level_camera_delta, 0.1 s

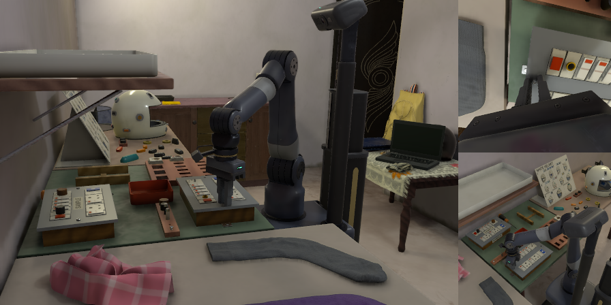R -6 416 1100, 0 100 0, -68 0 73, 15. Base. Camera 462, 0 25 97, 100 -1 0

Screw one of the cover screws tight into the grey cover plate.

R500500500500501500485 B500500500
